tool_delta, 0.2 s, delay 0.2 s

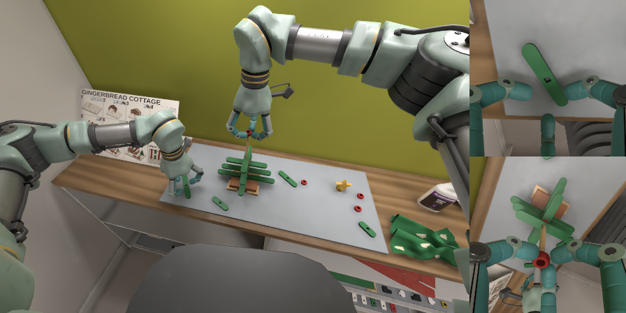R 43 341 405, 0 100 0, -24 0 -97, 17, tips 0 -20 132, 10 6 131, -15 10 133. L -171 529 373, 0 100 0, 95 0 31, 40, tips 0 29 132, 24 -14 133, -24 -14 133. Base. Camera 567, 0 72 69, 100 0 0

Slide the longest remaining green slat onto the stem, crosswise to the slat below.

R500499516500500500496t500502499i500500500m501497498 L500500500500500500501t500500500i500500500m500500500 B500500500
